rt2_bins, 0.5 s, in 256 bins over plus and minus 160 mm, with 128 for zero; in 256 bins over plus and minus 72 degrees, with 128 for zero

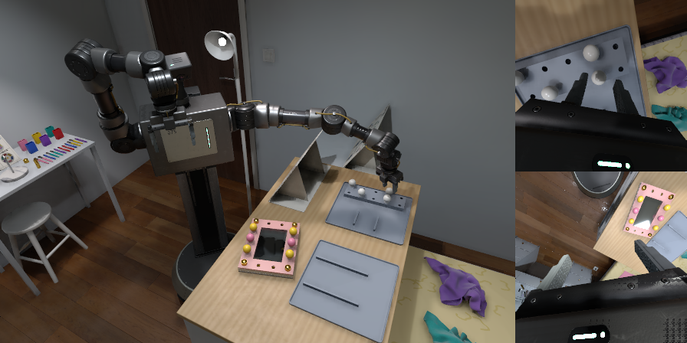R 383 -51 552, 0 0 -100, 0 100 0, 110. L 371 846 115, -9 28 -95, 95 30 0, 45. Base. Camera 1365 -7 1100, -79 18 -59, 27 96 -6

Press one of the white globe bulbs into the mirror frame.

0 128 128 128 128 128 128 0 128 127 85 128 128 128 150 128 128 128
